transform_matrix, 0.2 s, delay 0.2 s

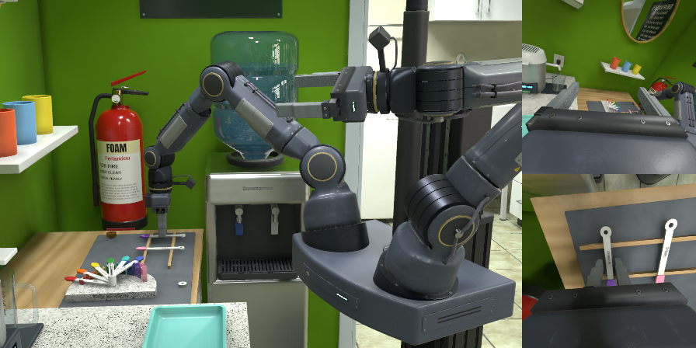R 354 -595 34, 0 0 -100, 38 93 0, 22. L 356 159 500, 69 -72 -7, -67 -68 29, 110. Base. Camera 834 985 600, -44 -87 -24, -89 45 0
right matrix: -0.925 0.380 -0.002 0.354 0.380 0.925 0.005 -0.595 0.003 0.004 -1.000 0.034; gripper: 0.022
left matrix: 0.256 -0.675 0.692 0.356 0.153 -0.679 -0.718 0.159 0.955 0.289 -0.071 0.500; gripper: 0.110
base: 0.000 0.000 0.000

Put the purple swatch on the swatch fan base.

right matrix: -0.928 0.371 0.001 0.353 0.371 0.928 -0.007 -0.595 -0.004 -0.006 -1.000 0.029; gripper: 0.000
left matrix: 0.255 -0.675 0.692 0.356 0.153 -0.679 -0.718 0.159 0.955 0.289 -0.069 0.500
